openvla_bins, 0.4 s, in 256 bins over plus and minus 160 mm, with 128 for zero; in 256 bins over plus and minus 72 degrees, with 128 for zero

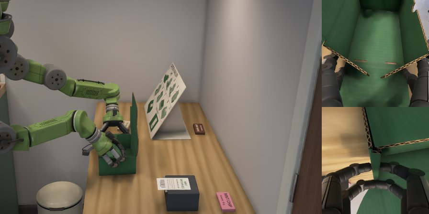R -153 206 1605, 61 62 50, -16 -53 84, 7, tips 18 -12 131, 18 10 131, -18 5 128, -18 -6 129. L -206 163 1820, 11 92 -38, -98 3 -21, 126, tips 18 85 141, 18 -80 144, -18 -71 146, -18 65 145. Base. Camera 861, 4 -93 -37

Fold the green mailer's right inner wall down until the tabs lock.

128 130 129 128 128 128 0 128 128 128 128 128 128 128 128 128 128 128 128 128 128 128 128 128 128 255 129 127 129 128 131 129 128 131 129 128 125 130 128 128 128
